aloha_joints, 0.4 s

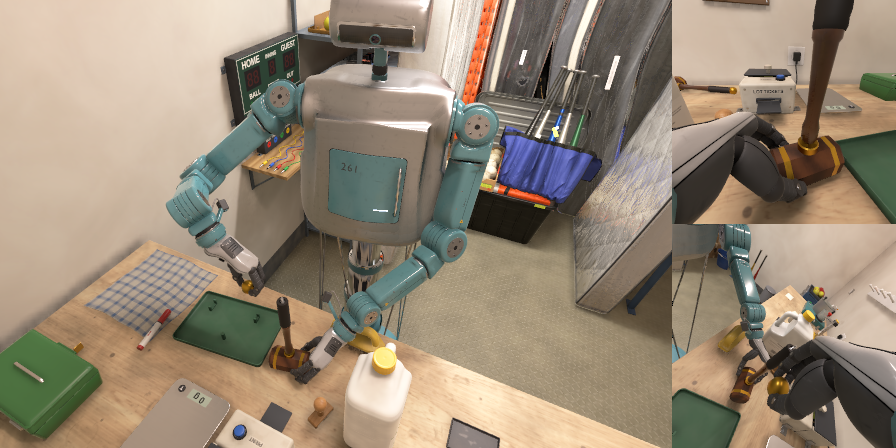R joints 38 43 -31 104 80 -83 -38, 424 -201 1178, 0 0 -100, 24 97 0, 21, tips 15 28 124, 24 64 125, 5 64 125. L joints 18 1 -48 62 9 -21 63, 441 -83 933, 2 -67 -74, -100 -3 0, 49, tips 15 -13 125, 21 -77 125, 4 -78 126. Torso joints 550. Base. Camera 910 142 1829, -74 -20 -64, -27 96 1
[0.321, 0.020, -0.831, 1.089, 0.157, -0.358, 1.094, 0.51, 0.015, -0.013, 0.125, 0.021, -0.077, 0.125, 0.004, -0.078, 0.126, 0.660, 0.756, -0.536, 1.821, 1.405, -1.450, -0.661, 0.22, 0.015, 0.028, 0.124, 0.024, 0.064, 0.125, 0.005, 0.064, 0.125, 0.550, 0.000, 0.000, 0.000]

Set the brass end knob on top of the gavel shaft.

[0.322, 0.019, -0.832, 1.082, 0.157, -0.355, 1.093, 0.36, 0.016, -0.049, 0.115, 0.020, -0.055, 0.121, 0.005, -0.064, 0.122, 0.905, 0.548, -0.647, 1.660, 1.486, -1.629, -0.790, 0.06, 0.016, 0.046, 0.119, 0.022, 0.054, 0.122, 0.005, 0.056, 0.122, 0.550, 0.000, 0.000, 0.000]
